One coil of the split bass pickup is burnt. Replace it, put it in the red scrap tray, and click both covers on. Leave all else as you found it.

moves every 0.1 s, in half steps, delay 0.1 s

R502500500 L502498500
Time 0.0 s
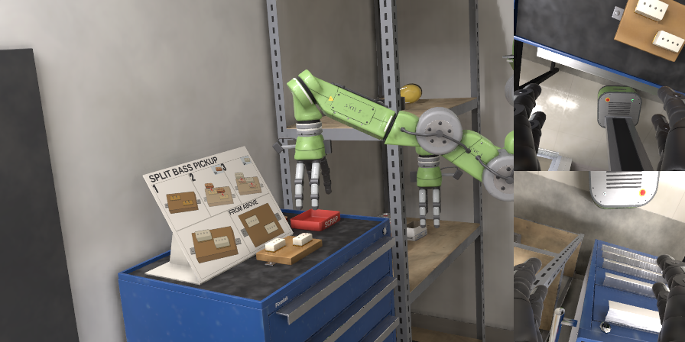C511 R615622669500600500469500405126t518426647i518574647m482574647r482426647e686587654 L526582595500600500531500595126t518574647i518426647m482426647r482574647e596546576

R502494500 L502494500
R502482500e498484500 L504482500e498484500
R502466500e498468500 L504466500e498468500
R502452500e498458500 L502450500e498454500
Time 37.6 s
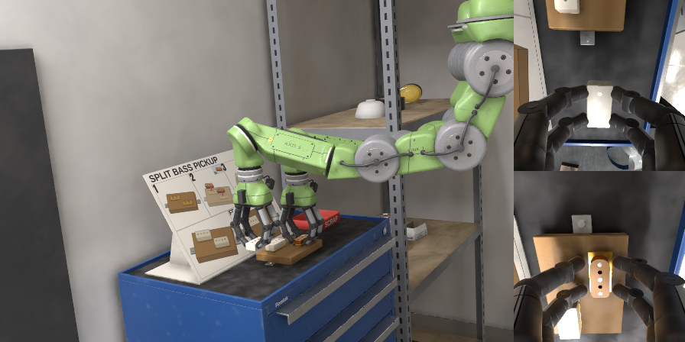C511 R519620637500600500582500442030t519477646i518523646m482523646r482477646e596567645 L490606596500600500581500441022t518519645i518481645m482481645r482519645e562558573

R506454503t500492501i500508501m500508501r500491501
R509452509t500487500i500514500m500513500r500486500 L504498502
R519462524t500489500m500512500r500488500 L511498511
R529476537 L521498526
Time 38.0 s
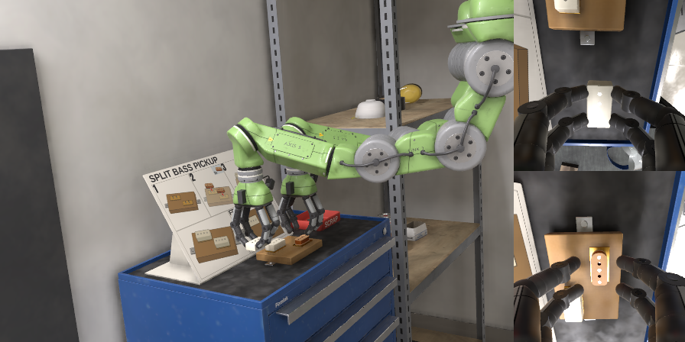C511 R520611638499600500582501442045t519469647i518530647m482530647r482470647e596564645 L490606596500600500581500441022t518519645i518481645m482481645r482519645e562558573

R541488558 L536496546
R553492574 L548494563
R563492585 L557496572
R565494589 L560496577
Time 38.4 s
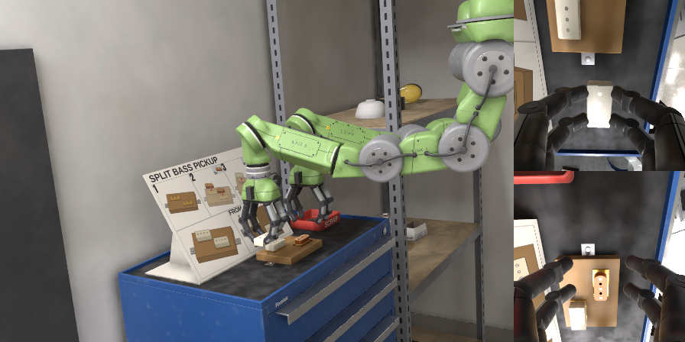C511 R527608649499600500582501442059t519463647i518537646m482537647r482463647e603564650 L496606605500600500581500441022t518519645i518481645m482481645r482519645e566558576

R565494587 L560496579
R563494585 L560498577
R556496578 L557498574
R549496569 L553496570e518500530
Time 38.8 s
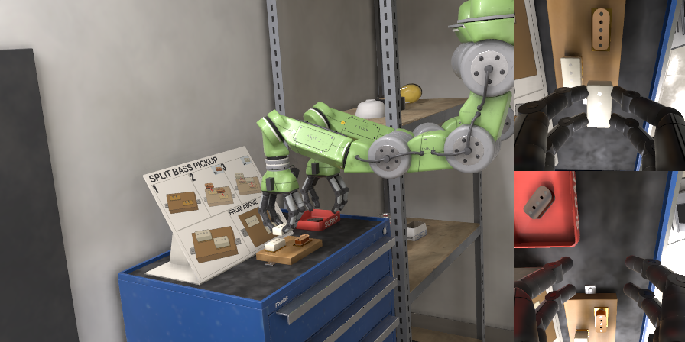C511 R541606668499600499582501442059t519463647i518538646m482537647r482463647e615565655 L508605622500600500581500441022t518519645i518481645m482481645r482519645e573558583

R538496552 L545502559
R526496535 L538506548
R516498518 L526512531
L516516516
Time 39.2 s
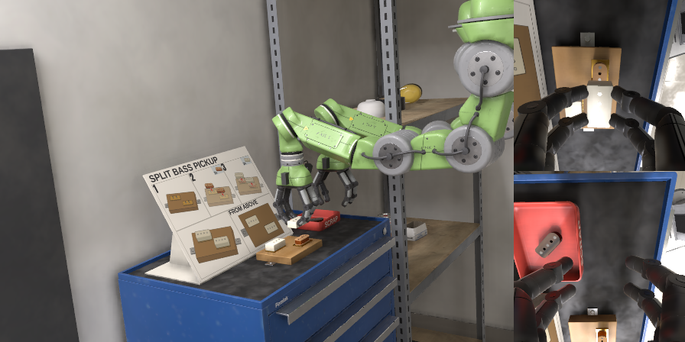C511 R549606680499600499582500442059t519463647i518538646m482537647r482463647e620564658 L518606635500600500581500442022t518519645i518481645m482481645r482519645e577558588

L506512503
L504504500
L502500498
hold
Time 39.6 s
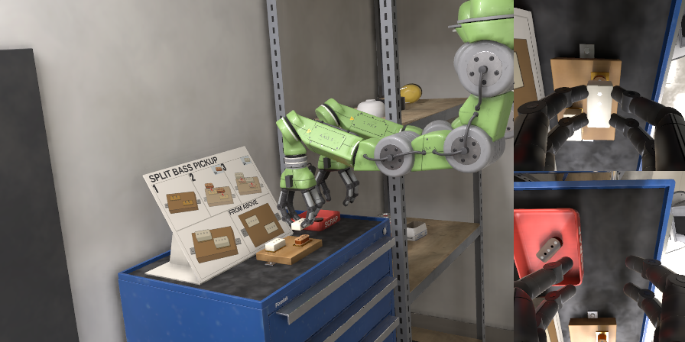C511 R549606680500600500582500442059t519463647i518538646m482537647r482463647e621564658 L519608638500600500581500441022t518519645i518481645m482481645r482519645e578559589

hold
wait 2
L502498496500498500500
R502498496
hold
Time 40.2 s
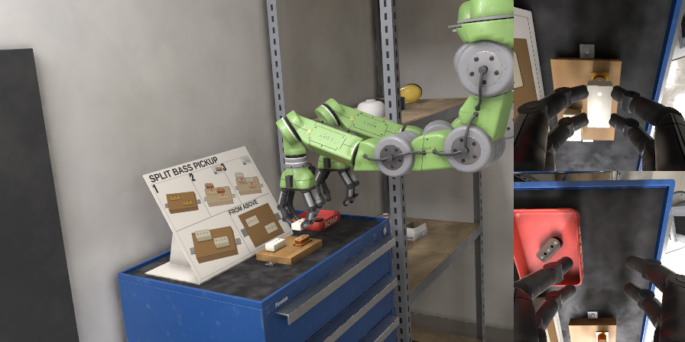C511 R549606680500600500582500442059t519463647i518538646m482537647r482463647e621564658 L519608637500600500582500442022t518519645i518481645m482481645r482519645e578559589

hold
hold
L502514498
L502530498
L502534498
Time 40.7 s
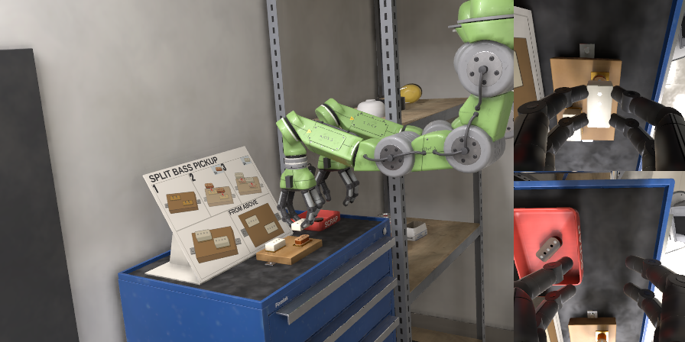C511 R549606680500600500582500442059t519463647i518538646m482537647r482463647e621564658 L519609637500600500582500442022t518519645i518481645m482481645r482519645e578560589

L502528498
L504526498
L504524498
L504520498
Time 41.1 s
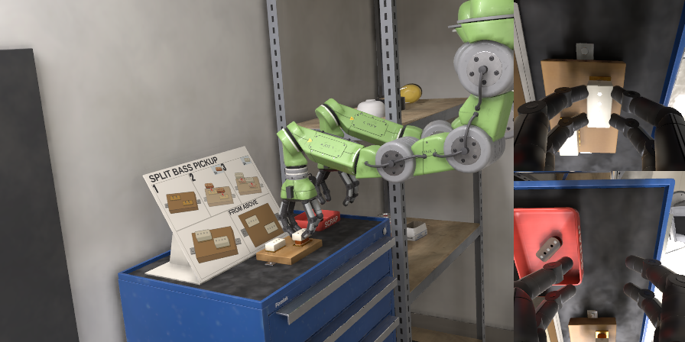C511 R549606680500600500582500442059t519463647i518538646m482537647r482463647e621564658 L519615637500600500582500442022t518519645i518481645m482481645r482519645e578563588

L502516498
L502516498
L502520498
L502522498
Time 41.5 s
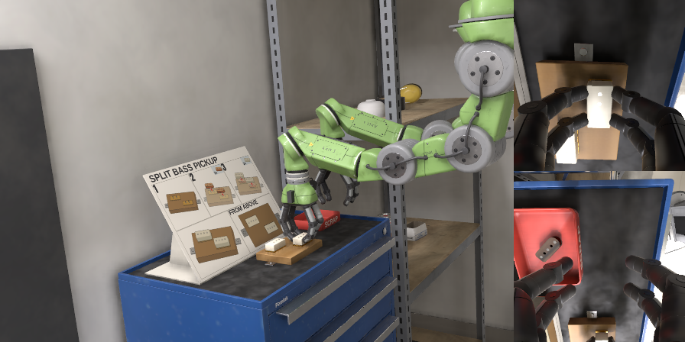C511 R550606680500600500582500442059t519463647i518538646m482537647r482463647e620564658 L519618637500600500582500442022t518519645i518481645m482481645r482519645e578564588

L502524498t500474487i500538479r500462479
L502524498
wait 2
L504512498
L504502498t500480491i500530486m500529486r500470486
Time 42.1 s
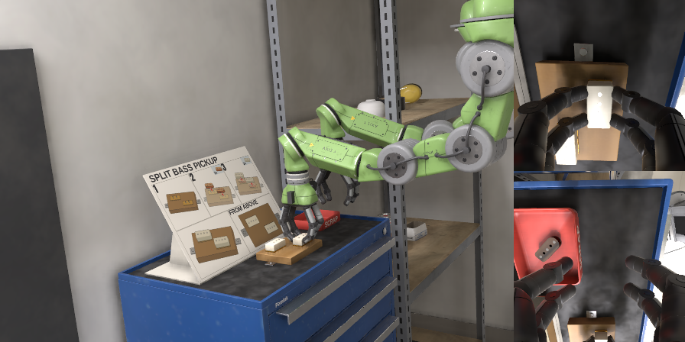C511 R550606680500600500582500442059t519463647i518538646m482537647r482463647e620564658 L519619637500600500581501442022t518519645i518481645m482481645r482519645e578564588

L502500498t500493498i500511497m500511497r500489497
Lt500501500i500500501m500500501r500500501
Lt500501500i500499500m500499500r500501500
L504502498t500501500i500498500m500498500
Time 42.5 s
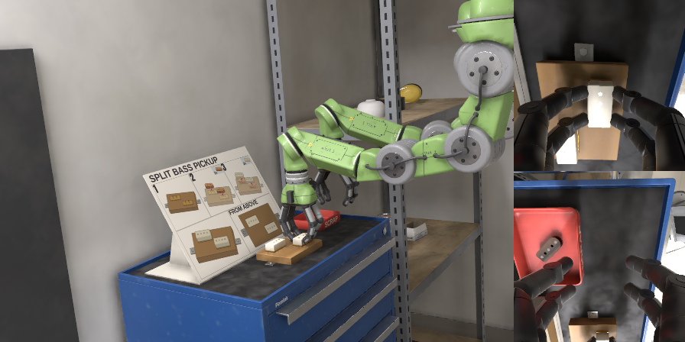C511 R549606680500600500582500442059t519463647i518538646m482537647r482463647e620564658 L519618637500600500581500442024t518521646i518481646m482481646r482520646e578564588

Lt500501499i500498499m500498499r500501499
Lt500502500i500498500m500498500r500502500
Li500498500r500502500
L502496498t500501500i500499500m500499500
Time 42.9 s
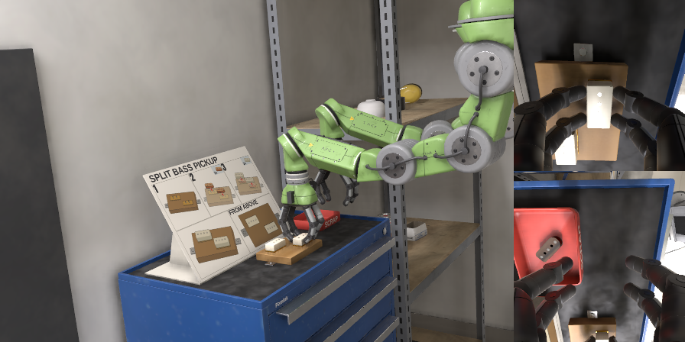C511 R549606680500600500582500442059t519463647i518538646m482537647r482463647e620564658 L519619637500600500582500442028t518522645i518478645m482478645r482522646e579564588

L502478498t500502500i500497500m500498500r500503500
L504460498t500504501i500496501m500496501r500505501
L501446494t500510501i500490501m500490501r500510501
L498444486t500514501i500485501m500485501r500514501
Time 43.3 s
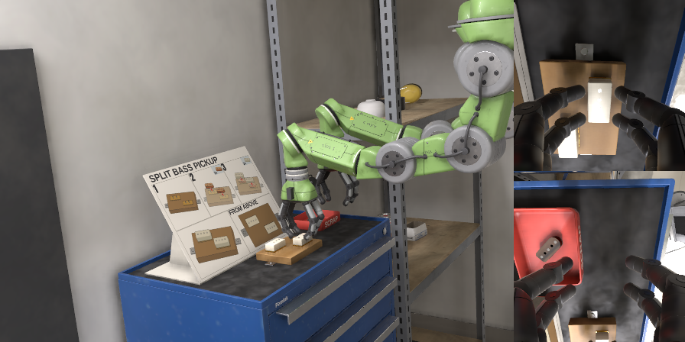C511 R549606680500600500582500442059t519463647i518538646m482537647r482463647e621564658 L520615637500600500582500442033t518525645i518475646m482476646r482525646e579562588

L493448473t500514500i500486500m500486500r500514500e493482493
L487456457t500509500m500490500e492490485
L480462438
L477466424i500498500
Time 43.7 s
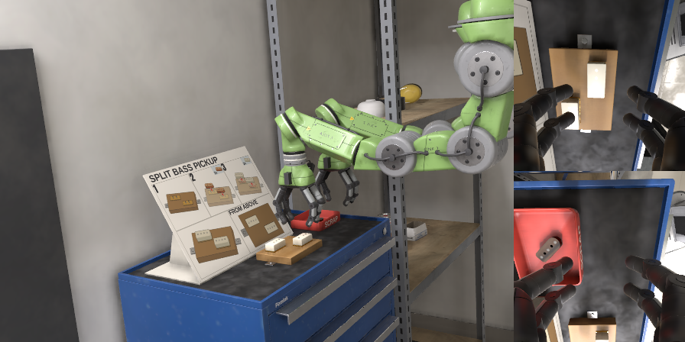C511 R549606680500600500582500442059t519463647i518538646m482537647r482463647e620564658 L518604632500600500582500442063t518540646i518461646m482461646r482539647e578559586

L477468422
L478472432
L484478448
L490484463
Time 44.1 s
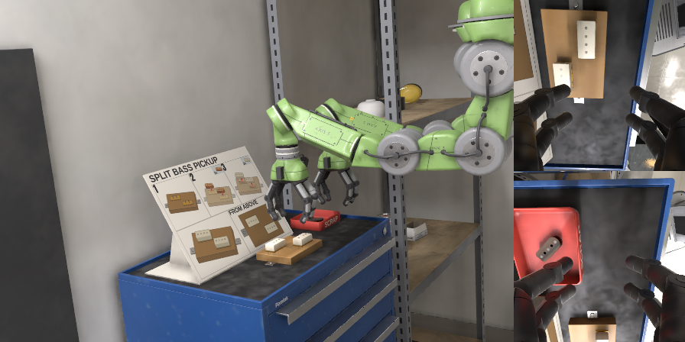C511 R549606680500600500582500442059t519463647i518538646m482537647r482463647e621564658 L513598617500600501582500442066t518541646i518459646m482459646r482541646e577556579

L496492482e495490493
L501498494e498494498
Le498498500
hold
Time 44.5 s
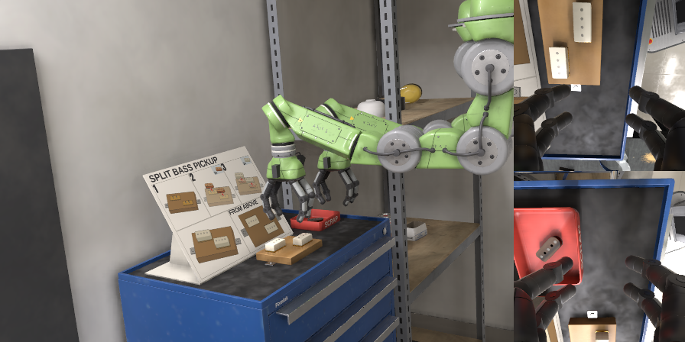C511 R549606680500600500582500442059t519463647i518538646m482537647r482463647e621564658 L511596612500600500582500442066t518541646i518459646m482459646r482541646e577554577

hold
hold
hold
hold
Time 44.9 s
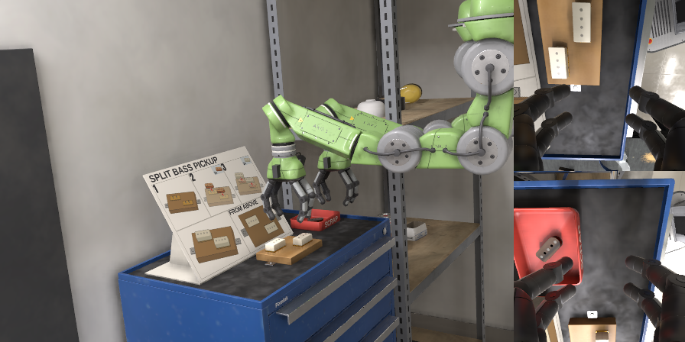C511 R549606680500600500582500442059t519463647i518538646m482537647r482463647e621564658 L511596613500600500582500442066t518541646i518459646m482459646r482541646e577555577

hold
hold
hold
hold
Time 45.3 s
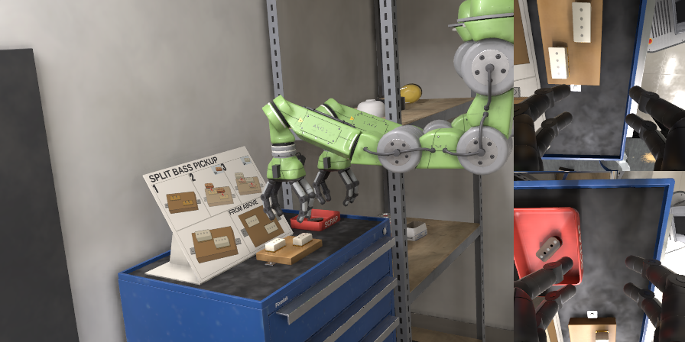C511 R549606680500600500582500442059t519463647i518538646m482537647r482463647e621564658 L511596613500600500582500442066t518541646i518459646m482459646r482541646e577555577

done
